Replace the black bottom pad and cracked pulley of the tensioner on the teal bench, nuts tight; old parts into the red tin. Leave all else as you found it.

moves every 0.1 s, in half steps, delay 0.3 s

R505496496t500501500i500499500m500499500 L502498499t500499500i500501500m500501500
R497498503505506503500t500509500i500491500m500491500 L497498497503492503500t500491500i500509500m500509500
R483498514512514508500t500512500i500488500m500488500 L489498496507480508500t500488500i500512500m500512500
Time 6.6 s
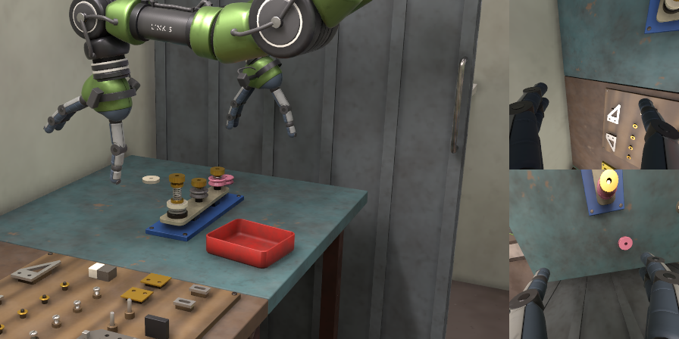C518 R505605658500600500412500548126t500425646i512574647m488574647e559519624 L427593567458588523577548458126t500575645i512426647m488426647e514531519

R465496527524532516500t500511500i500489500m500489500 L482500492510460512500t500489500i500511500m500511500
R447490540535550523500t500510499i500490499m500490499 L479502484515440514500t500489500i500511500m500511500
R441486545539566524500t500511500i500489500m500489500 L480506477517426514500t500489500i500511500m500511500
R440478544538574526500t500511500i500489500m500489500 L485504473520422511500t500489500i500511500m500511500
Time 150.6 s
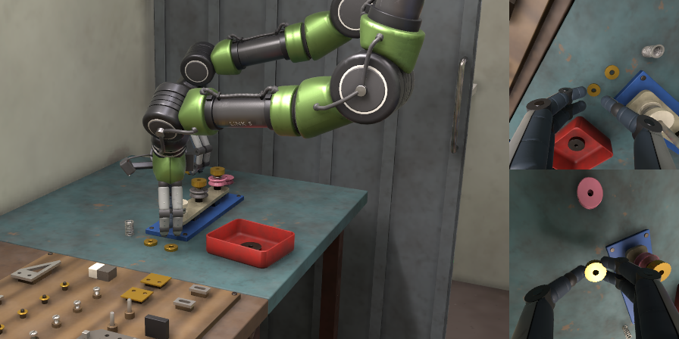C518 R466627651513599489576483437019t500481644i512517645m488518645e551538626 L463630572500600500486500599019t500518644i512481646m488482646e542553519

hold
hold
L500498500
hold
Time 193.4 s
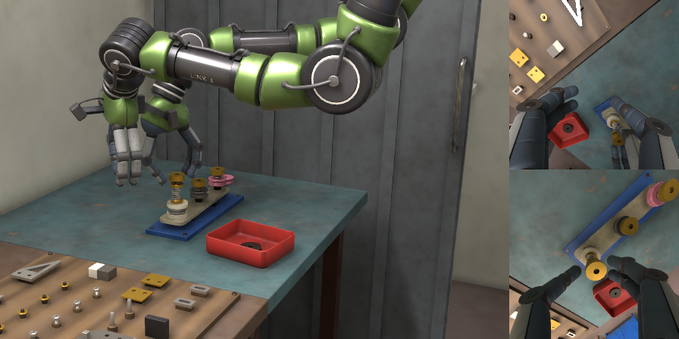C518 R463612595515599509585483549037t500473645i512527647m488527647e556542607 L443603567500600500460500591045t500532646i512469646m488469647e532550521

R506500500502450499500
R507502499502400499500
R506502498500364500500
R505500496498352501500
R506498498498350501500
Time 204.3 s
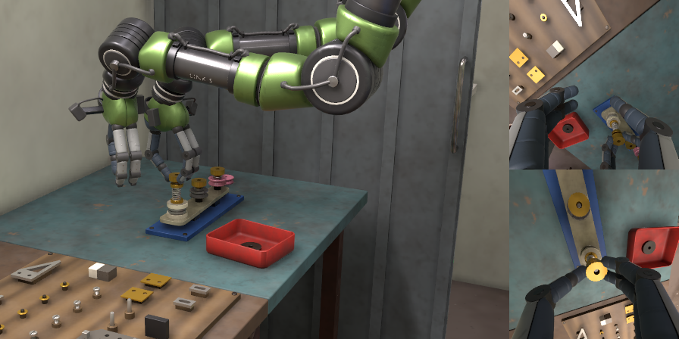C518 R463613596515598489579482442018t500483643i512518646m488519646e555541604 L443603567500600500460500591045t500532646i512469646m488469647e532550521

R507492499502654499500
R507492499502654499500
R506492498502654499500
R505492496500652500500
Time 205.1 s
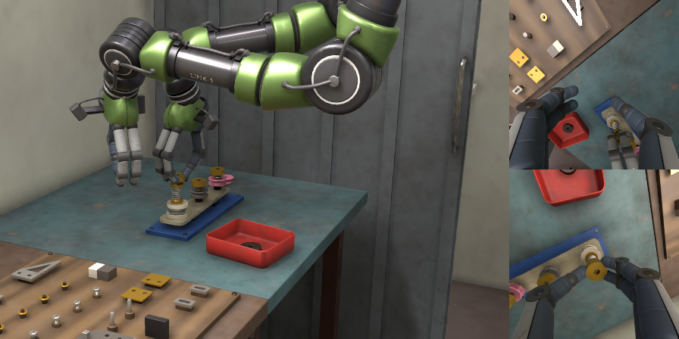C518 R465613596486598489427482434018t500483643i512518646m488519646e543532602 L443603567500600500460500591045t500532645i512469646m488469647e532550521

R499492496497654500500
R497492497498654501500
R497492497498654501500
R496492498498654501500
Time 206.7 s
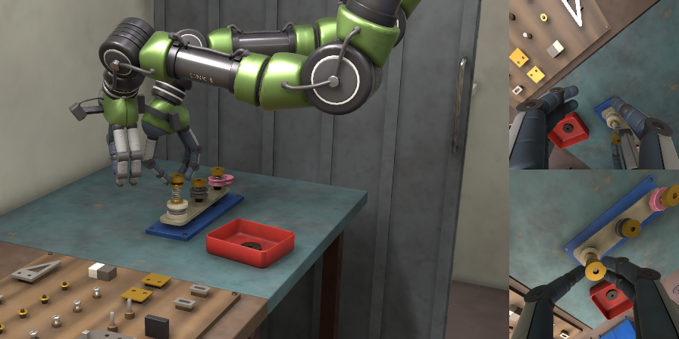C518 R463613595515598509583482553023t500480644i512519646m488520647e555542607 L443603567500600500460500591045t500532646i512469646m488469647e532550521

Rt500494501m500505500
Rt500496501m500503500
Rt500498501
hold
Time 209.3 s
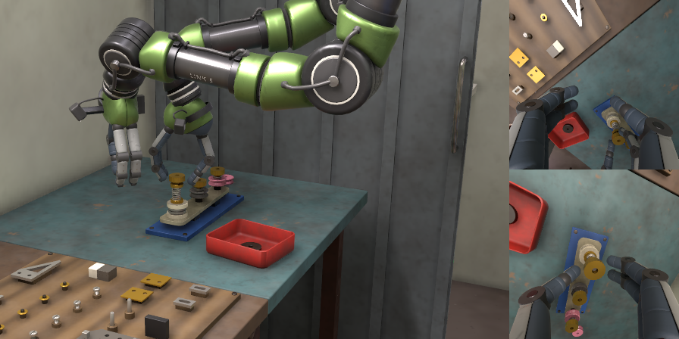C518 R464613596482598499402482494038t500472645i512526646m488527647e540530604 L443603567500600500460500591045t500532646i512469646m488469647e532550521

R498498504502348499500
R500498503502348499500
R498498501500348500500
R498498501501348502500
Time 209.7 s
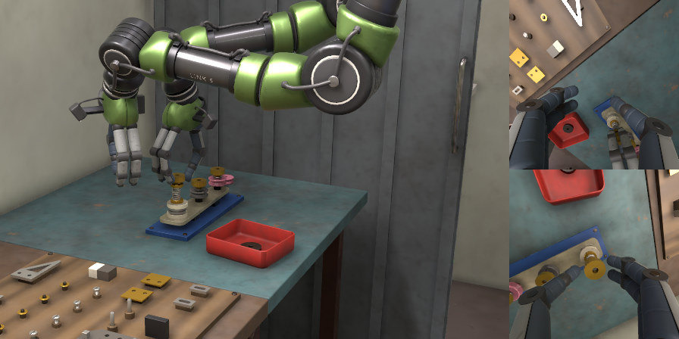C518 R464613596490598485444482419038t500472645i512526646m488527647e543532602 L443603567500600500460500591045t500532646i512469646m488469647e532550521

R498498501501348502500
R500498500501350502500
R499498498501356502500t500504500i500497500m500496500
R500498500500390503500t500512500i500489500m500489500
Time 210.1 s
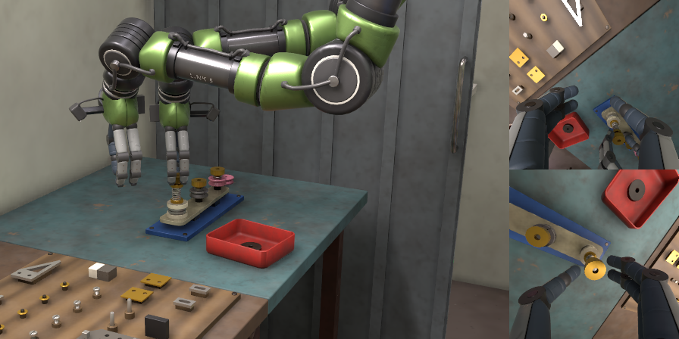C518 R463613596506598482528482406038t500472645i512526646m488527647e549537603 L443603567500600500460500591045t500532646i512469646m488469647e532550521

R500498500500428503500t500511497i500492498m500491498
R501498502t500502500i500499500m500498500
R501498502501486502500t500509497i500493498m500492498
Rt500526488i500479492m500478491
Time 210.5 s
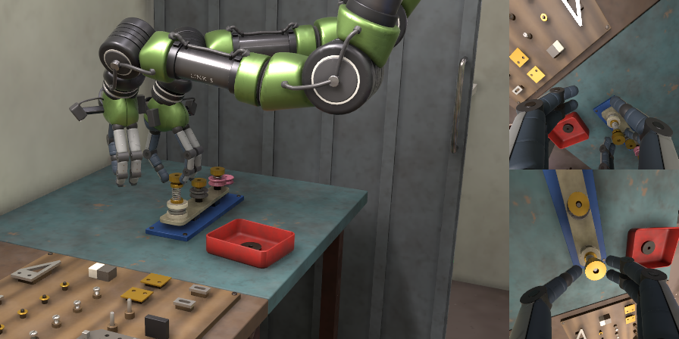C518 R463613596516598493589482457030t500476645i512523646m488523647e555541604 L443603567500600500460500591045t500532646i512469646m488469647e532550521

Rt500532482i500472488m500472487
Rt500532481i500472487m500471486
Ri500472487m500470486
Rt500531483
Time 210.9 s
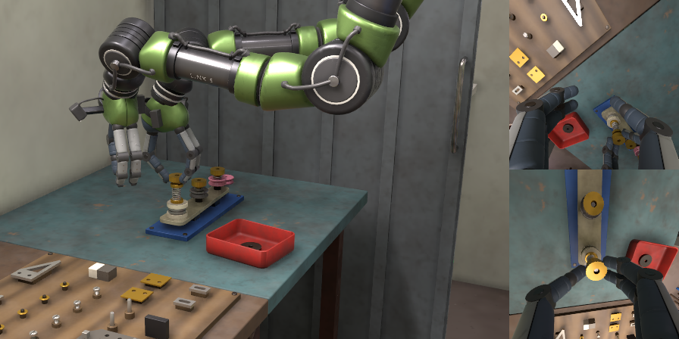C518 R463613596516599496594483471021t500482644i512520646m488520646e556542605 L443603567500600500460500591045t500532646i512469646m488469647e532550521

hold
R503494500
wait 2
R504494502499546498500t500534479i500469485m500467483
R505494503497592500500
R507494505498626501500t500536477i500468484m500465482
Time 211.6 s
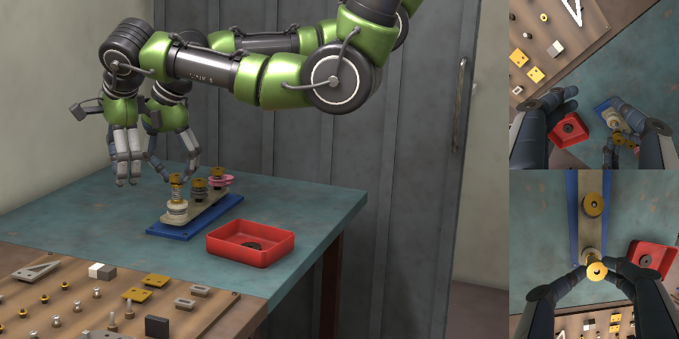C518 R463613596516599496594483471019t500483643i512519646m488519646e556542605 L443603567500600500460500591045t500532646i512469646m488469647e532550521

R507494505501636502500t500538474i500466482m500463480
R507494502503640500500
R507494502503640500500m500463479
R506494500500640500500
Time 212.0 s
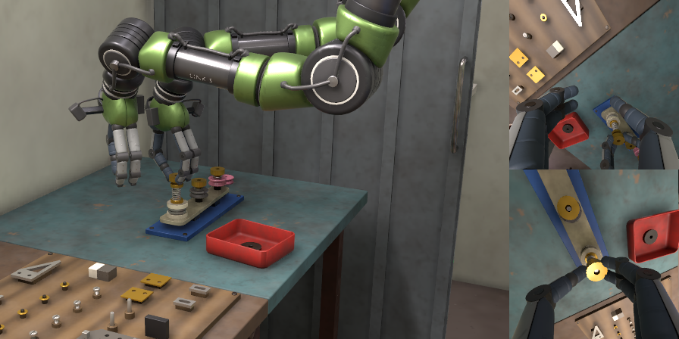C518 R464614596511598486561482423018t500483643i512518646m488519646e553540604 L443603567500600500460500591045t500532646i512469646m488469647e532550521

R506494500500640500500
R504494499500640500500
R504494499500640500500
R503494497500640500500
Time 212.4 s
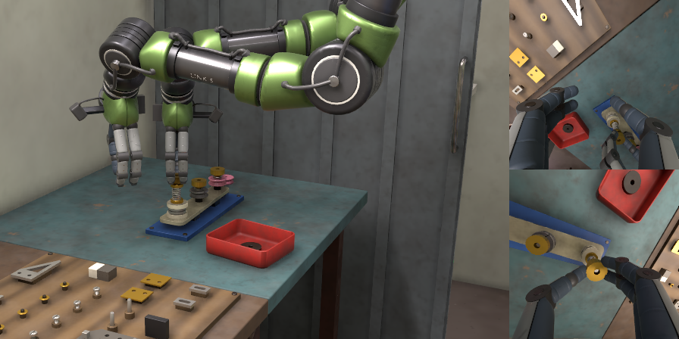C518 R464614596499598482495482402018t500483643i512518645m488519646e549537602 L443603567500600500460500591045t500532646i512469646m488469647e532550521

R503494497500642500500
R502494496499642498500
R500494497499642498500
R500494497499640498500
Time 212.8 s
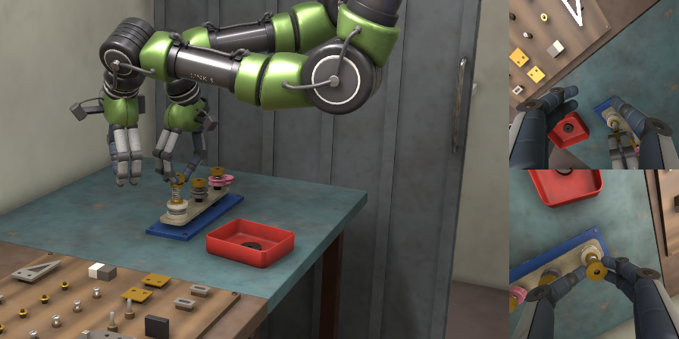C518 R465614596486598489425482437018t500483643i512518645m488519646e543532603 L443603567500600500460500591045t500532646i512469646m488469647e532550521

R499494498498640501500
R499494498498640501500
R497494500498642501500
R497494500498642501500
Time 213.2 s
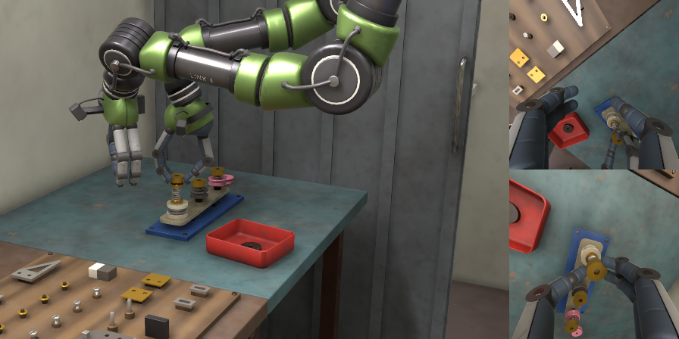C518 R465614595483598503402483512018t500483643i512518645m488519646e540530604 L443603567500600500460500591045t500532646i512469646m488469647e532550521

R496494501498638501500
R497494503498618501500
R498494501498594501500t500538475i500466481m500463479
R500494503500558503500
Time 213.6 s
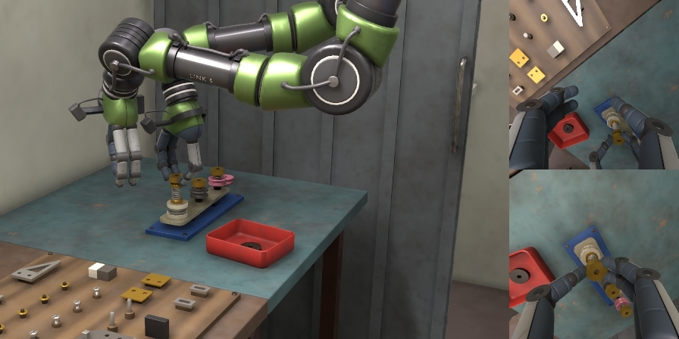C518 R464614594490598515443482580018t500483643i512518645m488519646e543533607 L443603567500600500459500591045t500532646i512469646m488469647e532550521

hold
R503494503500510503500
hold
hold
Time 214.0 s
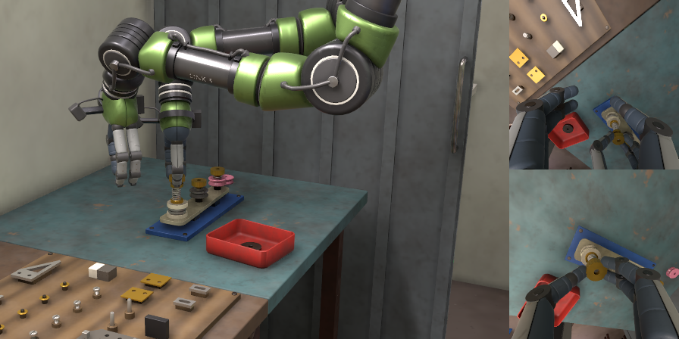C518 R464614594499598517489483598018t500483643i512518645m488519646e547536608 L443603567500600500460500591045t500532646i512469646m488469647e532550521

R501494504501540502500
R501494504501578502500
R500494506500594500500
R501494504498582501500
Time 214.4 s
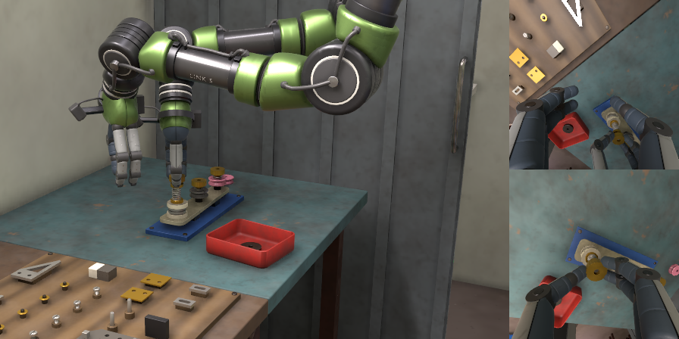C518 R464614594499598517492483598018t500483643i512518645m488519646e548537608 L443603567500600500460500591045t500532646i512469646m488469647e532550521

R501494504498554501500
hold
R504494502501510502500
R504494502t500538476
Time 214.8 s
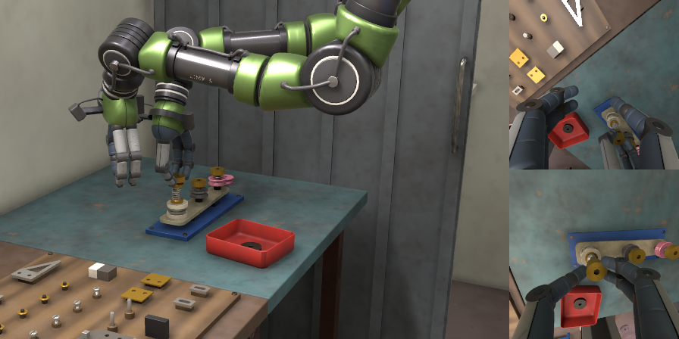C518 R463614595507599516538483591018t500483643i512518645m488519646e551539608 L443603567500600500460500591045t500532646i512469646m488469647e532550521

hold
hold
R503494503500540500500
R501494504500578500500
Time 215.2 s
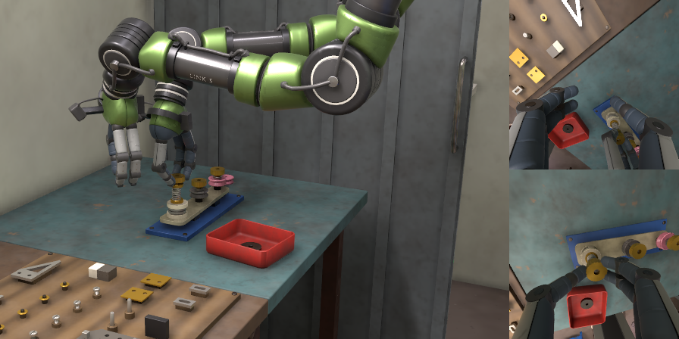C518 R463614595508599515545483588018t500483643i512518645m488519646e552540608 L443603567500600500460500591045t500532646i512469646m488469647e532550521

R501494504501594502500
R501494504501584502500
R503494503501554502500
hold
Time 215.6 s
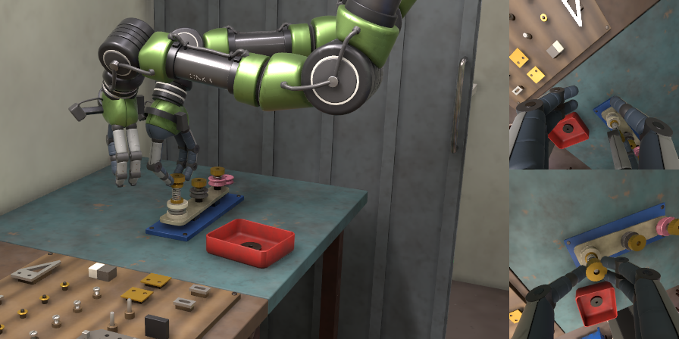C518 R463614595512598513566483573018t500483643i512518645m488519646e553541608 L443603567500600500460500591045t500532646i512469646m488469647e532550521

hold
hold
hold
Rt500529484i500473487m500470485
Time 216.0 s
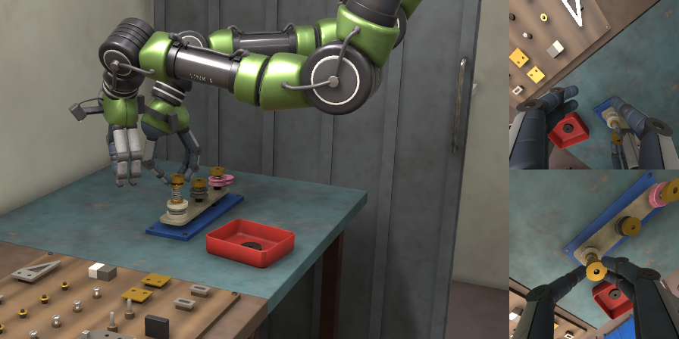C518 R463614595515599509584483551018t500483643i512518645m488519646e555542607 L443603567500600500460500591045t500532646i512469646m488469647e532550521

Rt500511496i500490497m500489496
Rt500499500i500501500m500501500
Rt500498500i500502500m500502500
R503496500500502500500t500498500i500503500m500503500
Rt500497500i500504500m500503500
Rt500494501i500506500m500505500
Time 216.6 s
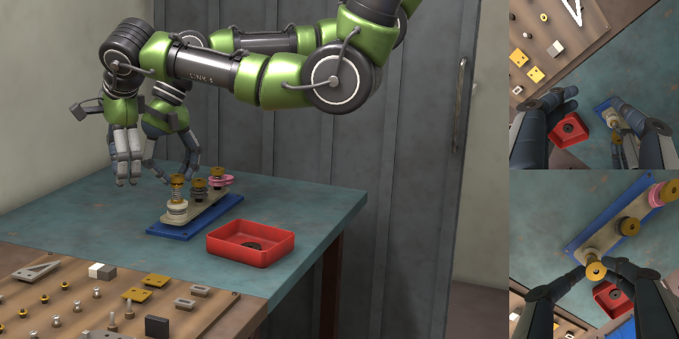C518 R463613595515599509585483550022t500481644i512519646m488521647e556542607 L443603567500600500460500591045t500532646i512469646m488469647e532550521

Rt500494501
hold
hold
Rt500498501
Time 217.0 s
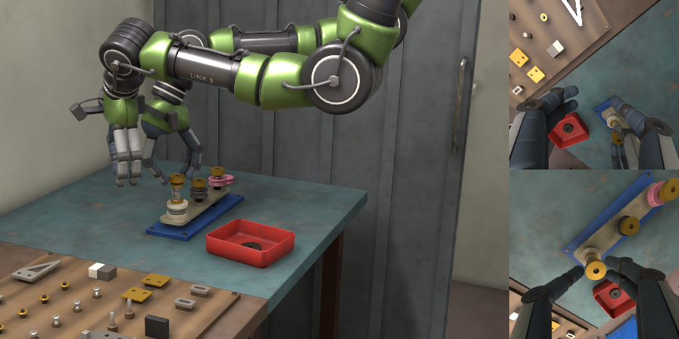C518 R463613595515599509585483550032t500476644i512524646m488525647e555542607 L443603567500600500460500591045t500532646i512469646m488469647e532550521

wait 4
R501500502
hold
hold
hold
R506498500500454500500
R509500498500408500500
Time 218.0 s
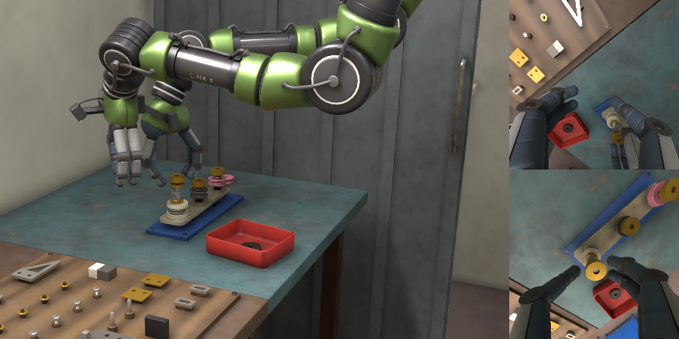C518 R463613595515598509585483550038t500472646i512526646m488527647e555542607 L443603567500600500460500591045t500532646i512469646m488469647e532550521

R507500496500372500500
R505498496500360500500
R506498498500358500500
R507498499499356498500
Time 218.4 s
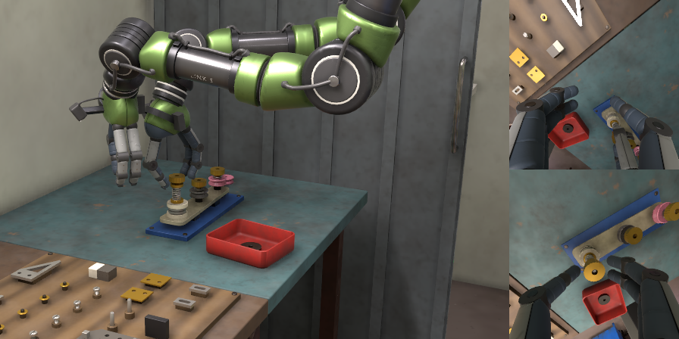C518 R464614595510598515558482579038t500472646i512526646m488527647e554541608 L443603567500600500460500591045t500532646i512469646m488469647e532550521

R507498499499358498500
R506496500499358498500
R507496502499358498500
R507496505499356498500
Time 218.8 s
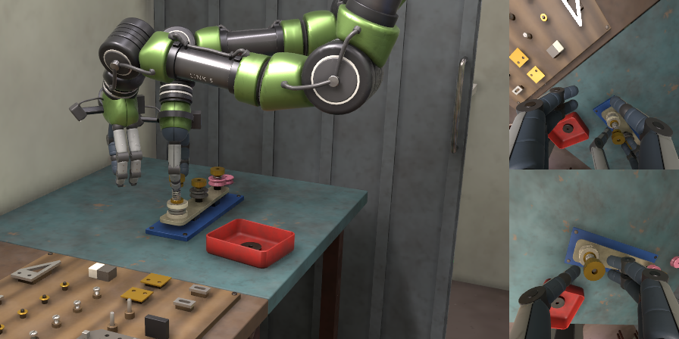C518 R464614595498598519489481598038t500472646i512526646m488527647e549538608 L443603567500600500460500591045t500532646i512469646m488469647e532550521

R507496505499358498500
R505498503499364498500t500505500i500497501m500496500
R506498500500394497500t500512500i500489501m500489500
R506498500500432497500t500512497i500492499m500491498
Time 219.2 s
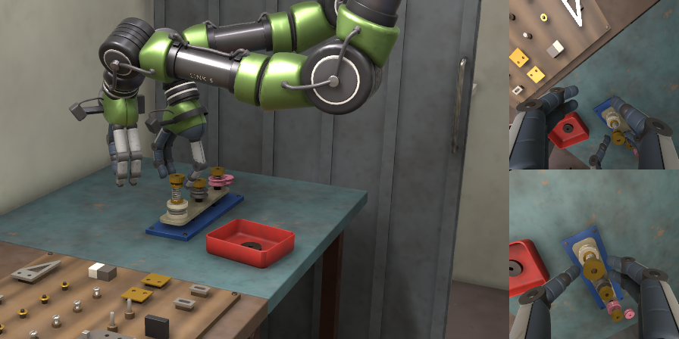C518 R464614596485598511420481557038t500472646i512526646m488527647e543533607 L443603567500600500460500591045t500532646i512469646m488469647e532550521

R504496502502466499500t500502500i500497500m500498500
Rt500508497i500493497m500494498
Rt500526489i500478492m500480493
R503498500t500540475i500466484m500468485
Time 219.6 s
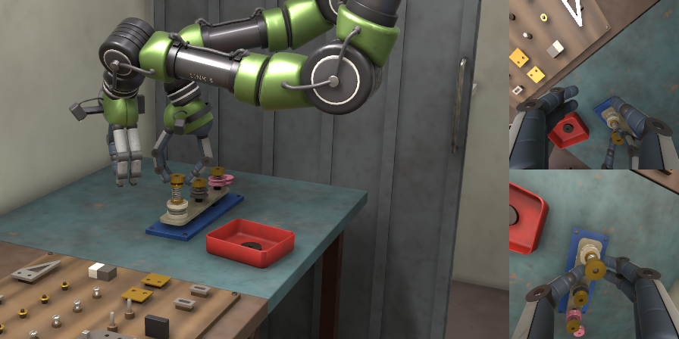C518 R465614596483599501402483503023t500480645i512520647m488519646e540530605 L443603567500600500460500591045t500532646i512469646m488469647e532550521

Rt500542470i500463480m500465481
hold
R502496499498520501500t500540472
R500496497498556501500
R500496497498588501500m500465481
